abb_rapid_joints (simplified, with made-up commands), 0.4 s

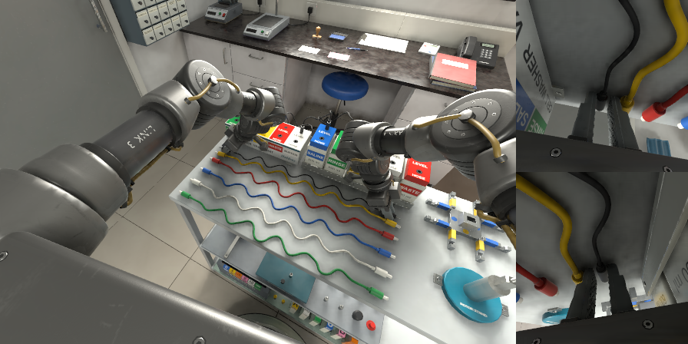R joints 92 -7 -145 65 -76 19 -102, 559 -238 16, -9 -57 -82, 99 -17 0, 16. L joints 87 3 -137 49 -75 0 -139, 651 322 16, 10 57 -82, -99 17 0, 16. Torso joints 746. Base. Camera 122 24 616, 60 20 -78, 32 -95 0
T_ROB_R: MoveAbsJ [92.2,-6.7,-144.6,65.1,-75.7,18.6,-102.2], v10, fine, tool0;
T_ROB_R: g_MoveTo 15.6;
T_ROB_L: MoveAbsJ [87.1,2.7,-136.5,48.7,-75.1,0.5,-139.0], v10, fine, tool0;
T_ROB_L: g_MoveTo 15.7;
Set_torso [745.7];
Set_base [0.0,0.0,0.0];

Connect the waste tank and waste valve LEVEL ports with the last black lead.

T_ROB_R: MoveAbsJ [92.1,-6.6,-144.6,65.2,-75.6,18.5,-102.1], v10, fine, tool0;
T_ROB_R: g_MoveTo 0.0;
T_ROB_L: MoveAbsJ [87.1,3.0,-136.3,49.1,-74.7,0.3,-138.8], v10, fine, tool0;
T_ROB_L: g_MoveTo 0.0;
Set_base [0.1,0.0,0.0];
